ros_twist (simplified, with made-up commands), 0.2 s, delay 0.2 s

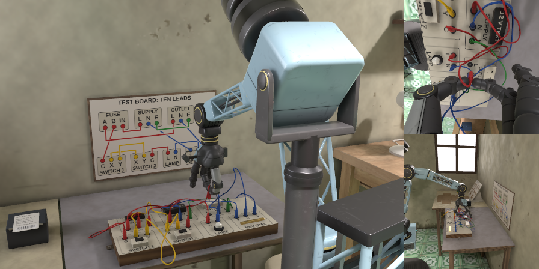R 609 -61 947, -1 -1 -100, 99 -17 -1, 4, tips 0 -16 159, 30 96 176, 0 11 162, -30 95 176. Camera -469 645 1519, 82 -51 -27, -53 -85 0

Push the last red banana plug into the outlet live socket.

twist: {linear: {x: -0.001, y: 0.004, z: -0.064}, angular: {x: -0.01, y: -0.01, z: 0.04}}
gripper: {position: 0.000}
thumb: {thumb_x: 0.000, thumb_y: 0.000, thumb_z: 0.000}
index: {index_x: 0.000, index_y: 0.000, index_z: 0.000}
middle: {middle_x: 0.000, middle_y: 0.000, middle_z: 0.000}
ring: {ring_x: 0.000, ring_y: 0.000, ring_z: 0.000}
